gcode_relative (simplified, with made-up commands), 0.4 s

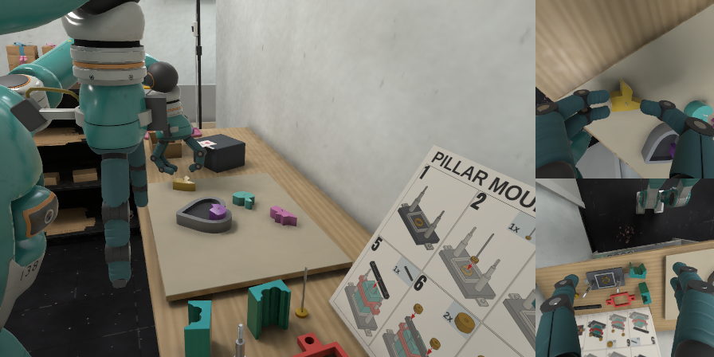R 330 -290 230, 0 0 -100, 0 100 0, 126, tips 0 -75 146, 12 74 147, -12 74 147. L 410 283 59, 17 -8 -98, 88 -43 19, 37, tips 0 28 130, 12 -27 131, -12 -26 131. Base. Camera 375 -671 437, 24 89 -38, 97 -24 5

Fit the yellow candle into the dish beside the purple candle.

T2 G91 G1 X1.7 Y0.5 Z-6.5 A0.1 B0.5 C-0.5 S41.4
T2 M100 (thumb) 0.0 1.2 0.5
T2 M100 (index) 0.0 -1.9 0.1
T2 M100 (middle) 0.0 -2.9 0.1
